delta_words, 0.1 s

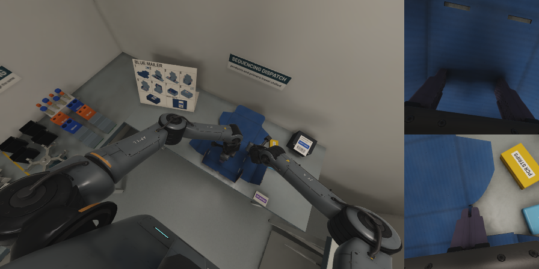R 316 787 249, 28 85 46, 85 0 -52, 3. L 147 852 212, 0 100 0, 53 0 85, 79. Base. Camera 1667, 0 92 39, 100 0 0

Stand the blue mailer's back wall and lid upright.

R left 17 up 4 near 26 tipnear 1 tipleft 1 open 1 L left 3 down 12 near 2 tipaway 0 open 1 B500500500
